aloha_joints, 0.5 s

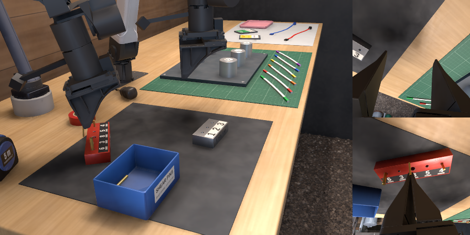R joints 43 4 114 47 91 3, 280 -94 909, 19 17 -97, -65 76 0, 2. L joints 19 18 85 75 91 50, 364 159 960, 3 0 -100, -51 86 -1, 75. Camera 751 -533 1190, -47 78 -41, 87 50 -3
[0.339, 0.321, 1.489, 1.305, 1.581, 0.874, 1.00, 0.751, 0.066, 1.993, 0.826, 1.581, 0.046, 0.02]

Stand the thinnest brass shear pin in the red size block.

[0.339, 0.321, 1.489, 1.305, 1.581, 0.874, 1.00, 0.679, -0.001, 2.057, 0.708, 1.565, -0.017, 0.00]
